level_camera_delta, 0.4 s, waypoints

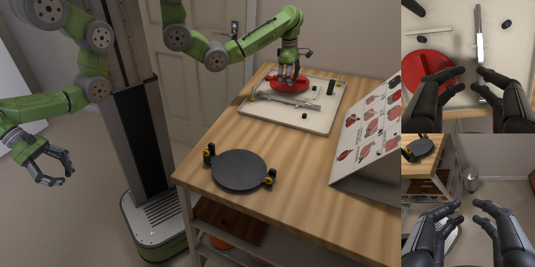R -440 560 514, 65 71 -27, -43 6 -90, 20, tips 18 -20 147, 18 16 147, -18 16 147, -18 -16 147. L 331 579 1010, 9 99 -7, -61 1 -79, 19, tips 18 22 144, 18 -13 143, -18 -13 143, -18 12 143. Base. Camera 671, -5 64 77, 100 7 0

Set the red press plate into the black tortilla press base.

R501500500500500500480t500513496i500483494m500483494r500517494 L535505597509489515517t500504502i500487504m500487504r500513504 B500500500
